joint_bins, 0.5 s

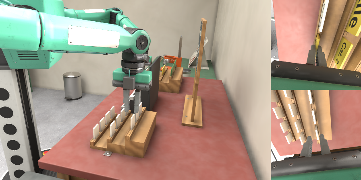R joints 116 80 -123 113 -89 82 -39, 475 -467 938, -1 -1 -100, 94 -33 -1, 20. L joints 94 34 -112 101 -90 70 -43, 573 145 858, 0 0 -100, 94 -34 0, 4. Torso joints 613. Base. Camera 436 -1063 1223, 8 93 -35, 100 -8 2

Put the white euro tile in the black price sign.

128 128 128 128 128 128 128 47 143 122 133 133 141 140 134 0 129 128 128 128
